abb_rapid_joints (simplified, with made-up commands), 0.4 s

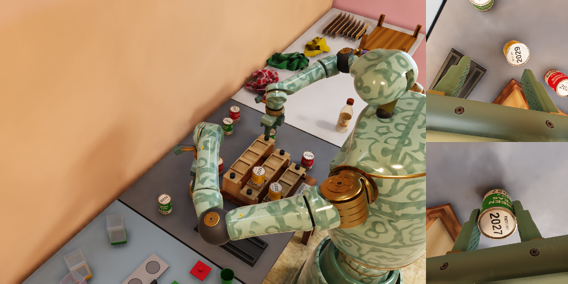R joints 94 42 -104 98 -124 84 34, 516 -215 47, -1 0 -100, -1 -100 0, 44. L joints 79 41 -67 101 105 -121 -62, 561 219 144, 16 7 -98, 38 -92 0, 73. Torso joints 215. Base. Camera 38 891 1142, 41 -59 -70, -81 -58 2
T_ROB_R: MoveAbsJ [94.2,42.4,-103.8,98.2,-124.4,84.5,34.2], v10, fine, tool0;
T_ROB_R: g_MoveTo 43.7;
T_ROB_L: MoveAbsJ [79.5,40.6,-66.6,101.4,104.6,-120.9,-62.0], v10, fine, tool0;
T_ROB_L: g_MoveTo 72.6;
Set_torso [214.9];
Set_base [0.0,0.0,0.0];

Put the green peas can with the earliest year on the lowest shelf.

T_ROB_R: MoveAbsJ [96.8,43.5,-103.3,100.9,-123.7,87.1,34.1], v60, fine, tool0;
T_ROB_R: g_MoveTo 34.7;
T_ROB_L: MoveAbsJ [78.3,40.3,-64.2,93.8,103.9,-118.8,-70.8], v100, fine, tool0;
